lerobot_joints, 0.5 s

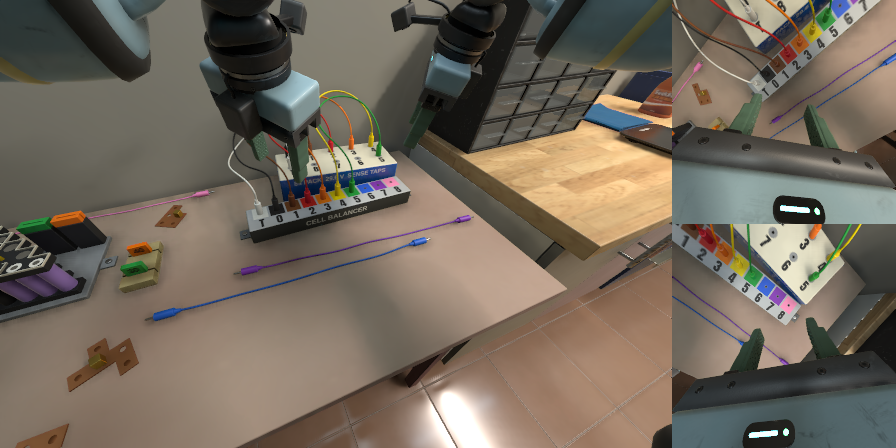R joints 150 34 -96 78 104 -85 -22, 640 -191 997, 26 15 -95, 90 -40 19, 60. L joints 152 18 -90 93 98 -93 36, 541 38 1002, 31 0 -95, -60 -78 -20, 60. Torso joints 266. Base. Camera 237 -9 1170, 71 -7 -70, -10 -99 0
{"right_j1.pos": 150.4, "right_j2.pos": 33.9, "right_j3.pos": -95.8, "right_j4.pos": 78.2, "right_j5.pos": 103.7, "right_j6.pos": -85.3, "right_j7.pos": -22.4, "right_grip.pos": 54, "left_j1.pos": 152.5, "left_j2.pos": 17.9, "left_j3.pos": -89.8, "left_j4.pos": 92.7, "left_j5.pos": 98.2, "left_j6.pos": -92.5, "left_j7.pos": 36.1, "left_grip.pos": 54, "t1.pos": 266.0, "forward.pos": 0.0, "left.pos": 0.0, "turn_left.pos": 0.0}

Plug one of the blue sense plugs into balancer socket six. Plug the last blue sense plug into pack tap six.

{"right_j1.pos": 153.0, "right_j2.pos": 30.0, "right_j3.pos": -99.5, "right_j4.pos": 83.7, "right_j5.pos": 101.4, "right_j6.pos": -95.9, "right_j7.pos": -27.2, "right_grip.pos": 54, "left_j1.pos": 153.8, "left_j2.pos": 21.9, "left_j3.pos": -92.7, "left_j4.pos": 96.0, "left_j5.pos": 107.2, "left_j6.pos": -103.0, "left_j7.pos": 21.3, "left_grip.pos": 54, "t1.pos": 265.6, "forward.pos": 0.0, "left.pos": 0.1, "turn_left.pos": 0.0}
